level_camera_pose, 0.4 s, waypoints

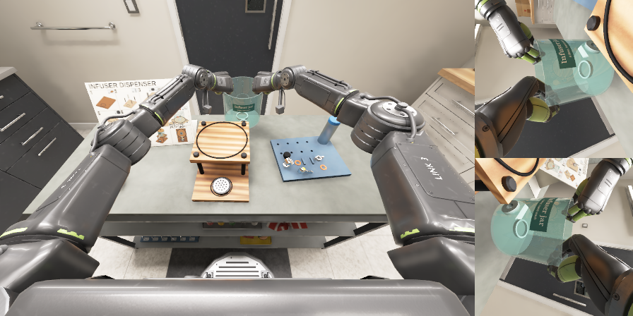R 112 379 675, 19 66 73, -97 0 25, 0, tips 15 39 124, 22 51 124, 6 55 125, -10 43 56, -22 42 51. L -68 378 673, -19 66 73, -97 0 -25, 0, tips 15 -44 123, 23 -57 125, 6 -60 124, -10 -43 56, -22 -42 51. Base. Head 0 52. Camera 598, 0 79 62, 100 0 0
R528595419519566573403500525000t500500500i500500500m500500500r500500500l500500500 L483594418481566573403500475000t500500500i500500500m500500500r500500500l500500500 B500500500 E500500

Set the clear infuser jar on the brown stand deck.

R527570415520565573403500526000t504525489i498490495m499487493l501499501 L481570415480565573403499475000t503478489i498514494m500509496
